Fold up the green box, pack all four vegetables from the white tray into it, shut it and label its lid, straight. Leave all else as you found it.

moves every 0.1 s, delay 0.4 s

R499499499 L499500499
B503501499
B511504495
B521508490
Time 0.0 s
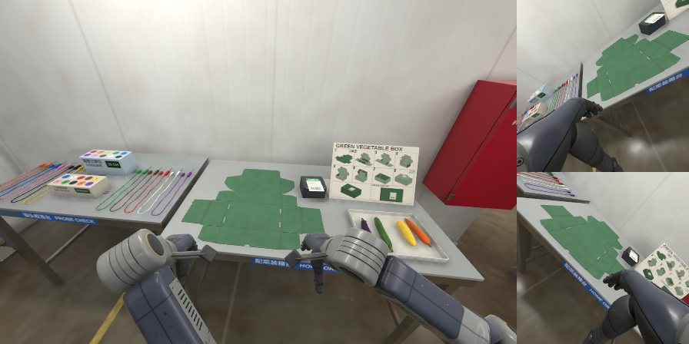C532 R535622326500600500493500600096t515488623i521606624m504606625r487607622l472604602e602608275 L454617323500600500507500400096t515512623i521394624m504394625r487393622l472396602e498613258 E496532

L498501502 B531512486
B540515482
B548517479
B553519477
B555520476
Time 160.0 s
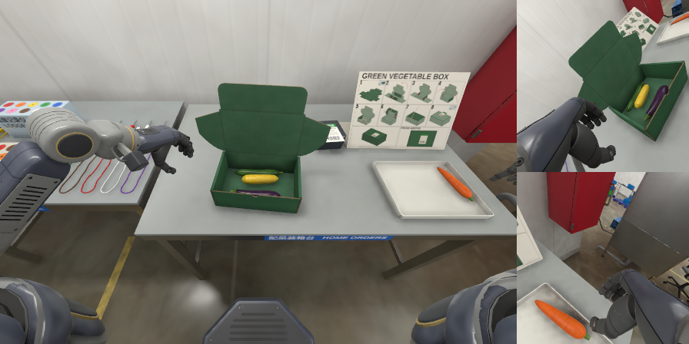C550 R692618342493598520598503520043t515518625i521575626m504575625r487576621l473578609e619578267 L448593338509598515447517417045t515483624i521423625m504424625r487423621l472421610e377581262 E500550

hold
hold
hold
R494503503501501494500t500501499i500499499r500499500l500499500
R488506506502502487500
R485508508503503485500t500501500
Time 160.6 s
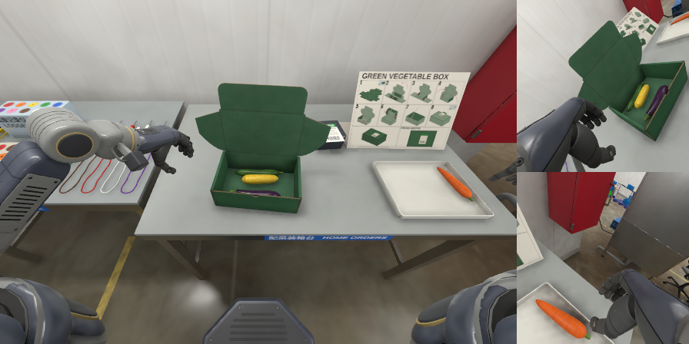C550 R692618342493598520598503520043t515518625i521575626m504575625r487576621l473578609e619579267 L448593338509598515447517417045t515483624i521423625m504424625r487423621l472421610e377581262 E500550

R486508508503502485500
R486509508503502485500
R486509508503502485500
R486509508503502485500
R487510508503502485500e492514499
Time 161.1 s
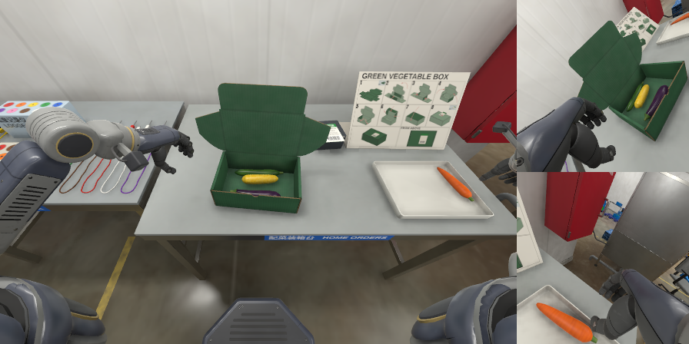C550 R688621346511597523597485517041t515519624i521574625m504575625r487575621l473577609e617587262 L448593338509598515447517417045t515483624i521423625m504424625r487423621l472421610e377581262 E500550

R488515507502502486500
R490520506502502489500
R494523503501501494500
R498521500
R500517498
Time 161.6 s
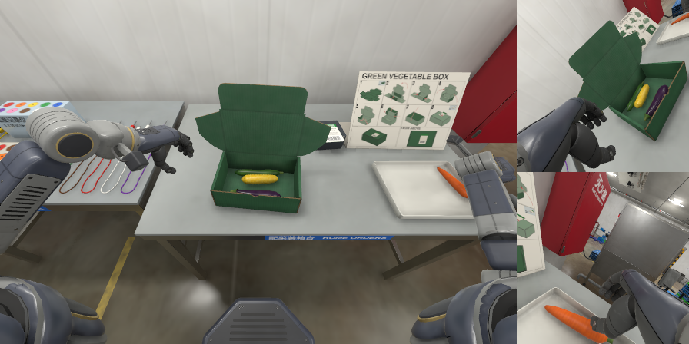C550 R682627351539588526589457513041t515519625i521574625m504575625r487575621l473577609e613597258 L448593339509598515447517417045t515483624i521423625m504424625r487423621l472421610e377581262 E500550

R499512499
R495506498
R492502498500500501500
R493501498499500507500
R496501499498500513500t499496500
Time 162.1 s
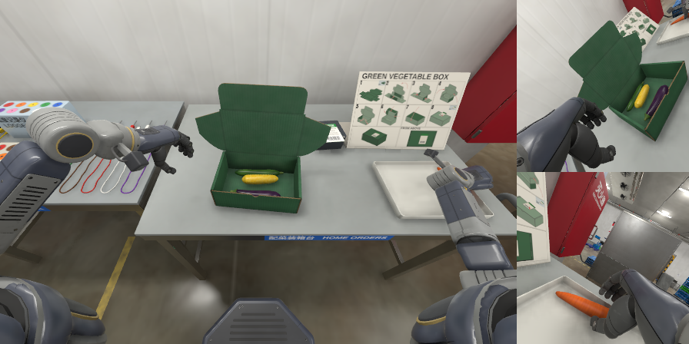C550 R680638352546585527586450511041t515519625i521574625m504575625r487575621l473577609e609603260 L448593338509598515447517417045t515483624i521423625m504424625r487423621l472421610e377581262 E500550

R498500499498500515500e507489505
R499500499498500514500t499495500
R499500499499500509500m500499500
Rt500500501
hold
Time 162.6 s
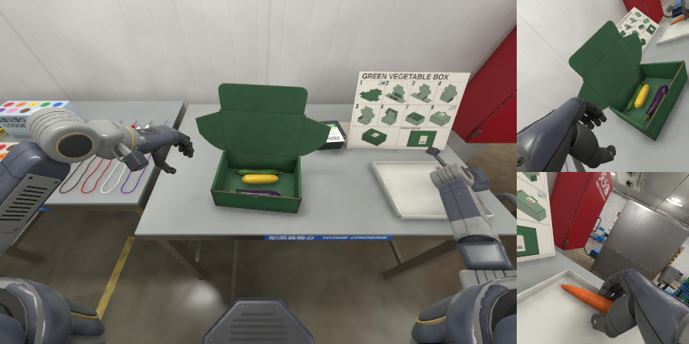C550 R677639352535590525592462512038t515521624i521574625m504575625r487575621l473577609e609603260 L448593339509598515447517417045t515483624i521423625m504424625r487423621l472421610e377581262 E500550

R500499499500500500500
R500500499t500499500
hold
Rt500506499i500496500m500495500r500495500l500496500
hold
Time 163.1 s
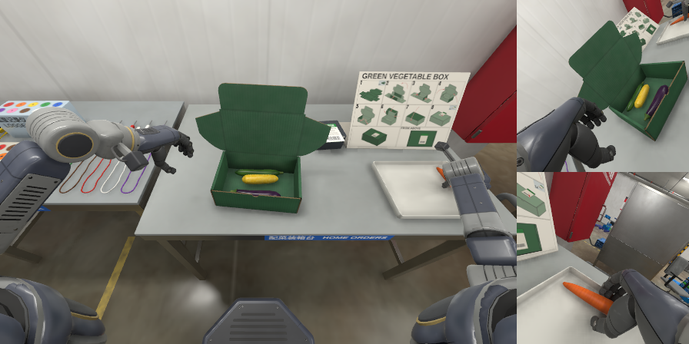C550 R676639352524594524595472512040t515519625i521574625m504575625r487575621l473577609e610600261 L448593339509598515447517417045t515483624i521423625m504424625r487423621l472421610e377581262 E500550

Rm500495500r500496500l500496500
Rt500504500i500496500m500501500r500496500l500496500
Rm500501500r500496500l500496500
Rt500503500i500499500r500496500l500495500
Rt500504500i500502500r500496500l500495500
Rr500496500l500495500
Rt500504500r500498500l500494500
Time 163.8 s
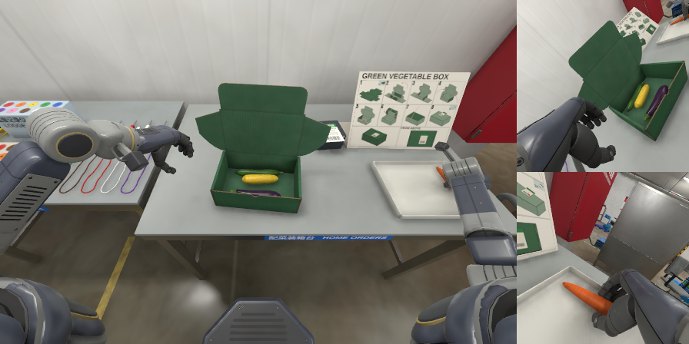C550 R676640352524594524595472512030t515525624i521570625m504570625r487570621l473572609e610600261 L448593338509598515447517417045t515483624i521423625m504424625r487423621l472421610e377581262 E500550

Rt500501500m500499500r501500500l500502500
Rt500505498i500497499m500498499
Rt501510497i500494499m500497499r500499500
R500497499t501512496i500493499m500497499
R500492499t500510497r500498499
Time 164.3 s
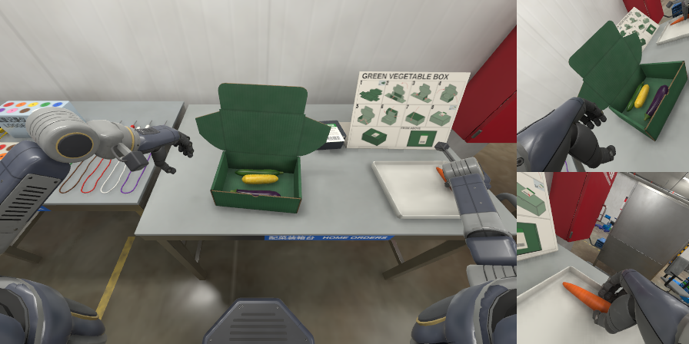C550 R676640352524594524595472512027t515529624i521570625m504572625r487565622l473565609e610600261 L448593338509598515447517417045t515483624i521423625m504424625r487423621l472421610e377581262 E500550

R500484499t500505499i500496500m500499500r500497499l500499500
R499472499m500498500
R499469499t500501500i500499500r500499500l500498500
R499481499t499492503i500502501m500501501r500500501
Rt499496503i500498501m500497501r500496501l500495500
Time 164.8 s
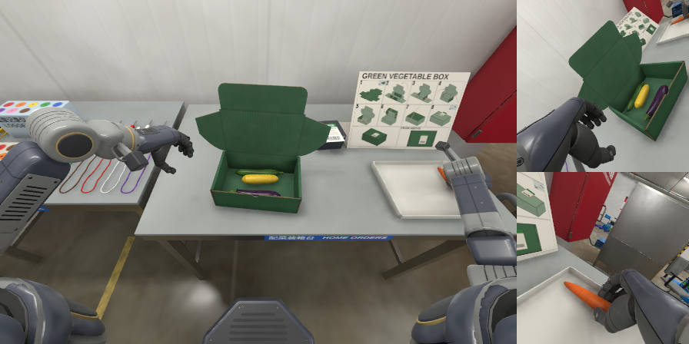C550 R676638352524594524595472512018t516535623i521567625m504569624r487566622l473568609e610599261 L448593338509598515447517417045t515483624i521423625m504424625r487423621l472421610e377581262 E500550

Rt499498502i500497501m500496501l500495500
Rt500504500i500495500m500495500r500494500l500494500
Rt500506500i500494500m500494500r500494500l500494500
Rt500505500i500494500m500494500r500494500l500494500
Rt500504500i500494500m500495500r500494500l500494500
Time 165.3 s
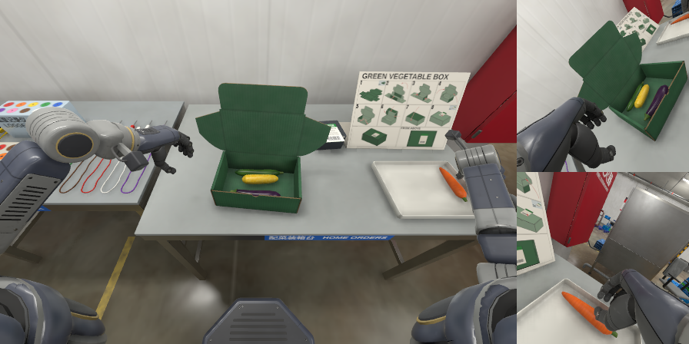C550 R676628352525594524595472512017t515534624i521565625m504567625r487563622l473565610e612597261 L448593338509598515447517417045t515483624i521423625m504424625r487423621l472421610e377581262 E500550

Ri500495500m500497500r500498500l500497500
R504495494500503504500t500489500i500509500m500507500r501508499l500511500
R511488487500508509500t500479500i500516500m500516500r500521500l499519500
R515483483500511512500t500480500i500519500m500516500r500518500l500519500
R516483482500511514500r500510500
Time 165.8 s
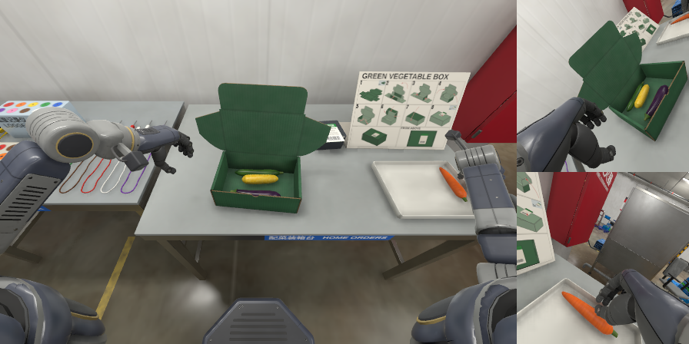C550 R676628352525594524595472512002t515540625i521556626m504558626r487553622l473555610e612597261 L448593338509598515447517417045t515483624i521423625m504424625r487423621l472421610e377581262 E500550

R516483482500511514500r500506500l500506499
R515483482500512514500
R511488487500509510500
R504494494
hold
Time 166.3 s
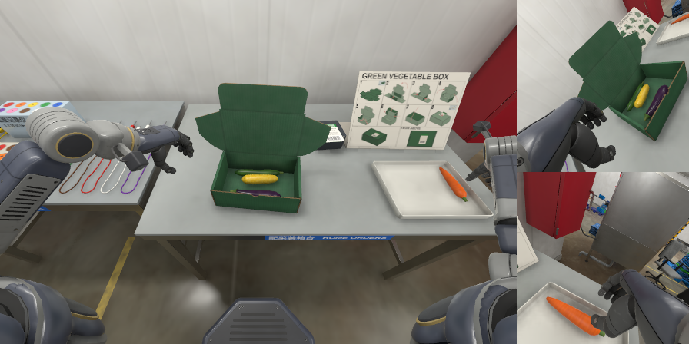C550 R682623345511597522599489498038t515521625i521573626m504574626r488572622l473574610e615591264 L448593338509598515447517417045t515483624i521423625m504424625r487423621l472421610e377581262 E500550

R500499499500500500500
R500499499
Rt500501500i500499500m500499500r500499500l500499500
R494504506500499497500t500498500i500502500m500502500r500502500l500503500
R486513516499498493500
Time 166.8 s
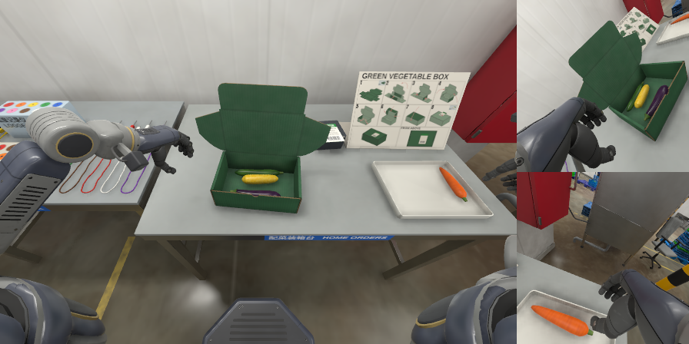C550 R686618340500598521599503486041t515519625i521575626m504575626r487575622l472577609e617583268 L448593338509598515447517417045t515483624i521423625m504424625r487423621l472421610e377581262 E500550

R481519523499497491500
R481521525499497490500
R484522520499498492500t500499500
R488522513500499494500e493507506
R494522506500499497500
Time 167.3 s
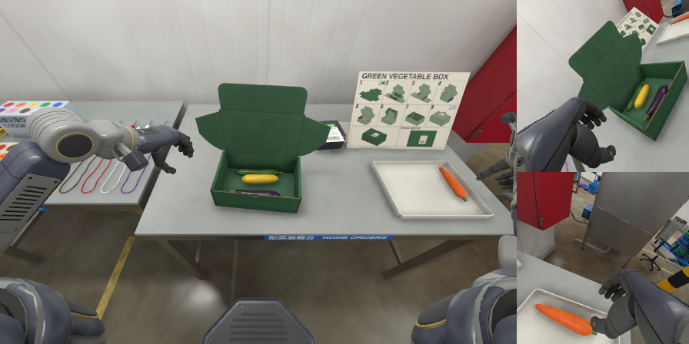C550 R685620342502598521599501486042t515518625i521575626m504575626r487576622l472578609e615586269 L448593339509598515447517417045t515483624i521423625m504424625r487423621l472421610e377581262 E500550

R498522501
R499519499
R499514499
R499508499
hold
